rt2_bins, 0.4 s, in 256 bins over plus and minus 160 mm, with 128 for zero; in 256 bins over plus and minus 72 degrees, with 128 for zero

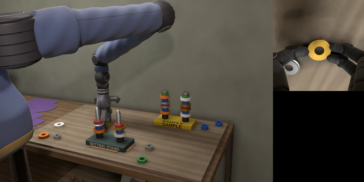R 718 -113 15, -3 0 -100, -98 -20 3, 43, tips 0 -33 158, 15 33 160, -15 31 160. Base. Camera -484 -818 612, 88 38 -29, 38 -92 -5

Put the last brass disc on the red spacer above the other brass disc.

0 122 122 176 128 128 128 208 128 128 128 128 128 128 128 128 128 128 128 128
